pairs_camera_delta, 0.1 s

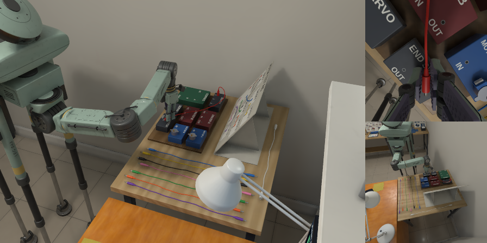R -62 -26 1636, 0 79 62, 56 51 -65, 10. Base. Camera 1059, 0 -79 -61

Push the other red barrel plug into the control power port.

position x=+8 y=-44 z=-14 rotation rx=+1.7 ry=+2.8 rz=-2.3 grip=-10 | base forward=+0 left=+0 turn_left=+0.0
